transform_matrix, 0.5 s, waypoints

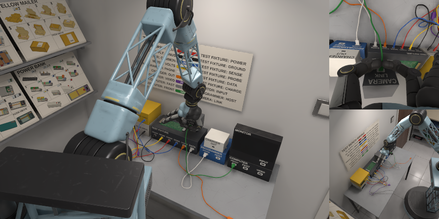R 715 -203 191, 21 6 -98, 27 96 12, 0, tips 0 -17 159, 30 126 155, 0 4 159, -30 127 155. Base. Camera -403 -237 975, 85 12 -52, 15 -99 2
matrix: -0.941 0.270 0.206 0.715 0.288 0.955 0.064 -0.203 -0.179 0.119 -0.977 0.191; gripper: 0.000; thumb: 0.000 -0.017 0.159; index: 0.030 0.126 0.155; middle: 0.000 0.004 0.159; ring: -0.030 0.127 0.155
base: 0.000 0.000 0.000

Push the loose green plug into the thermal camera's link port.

matrix: -0.941 0.269 0.205 0.715 0.288 0.956 0.064 -0.203 -0.179 0.119 -0.977 0.190; gripper: 0.023; thumb: 0.000 -0.023 0.158; index: 0.030 0.125 0.157; middle: 0.000 0.024 0.160; ring: -0.030 0.125 0.157
